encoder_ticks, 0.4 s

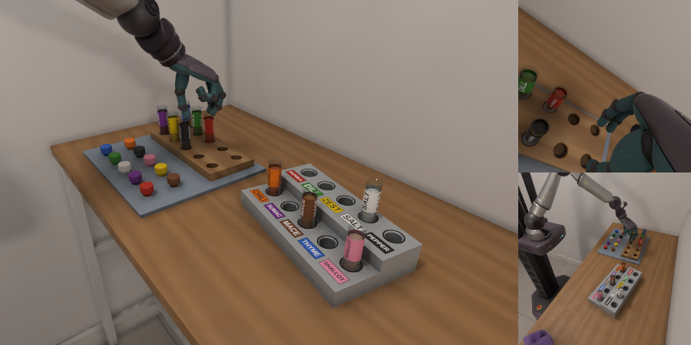R joints -57 42 -38 89 1 26 40, 595 261 151, 0 -1 -100, 99 -12 0, 44, tips 15 17 125, 24 77 126, 7 77 125, -10 40 66, -22 39 59. Torso joints 685. Base. Camera 184 -438 435, 57 67 -48, 77 -64 2
1395,2526,1620,3061,2064,2344,2501,44,15,17,125,24,77,126,7,77,125,-10,40,66,-22,39,59,685,0,0,2048

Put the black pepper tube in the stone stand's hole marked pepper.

1350,2616,1622,2948,2078,2395,2573,45,15,17,125,24,76,126,7,77,125,-10,40,66,-22,39,59,685,0,0,2048
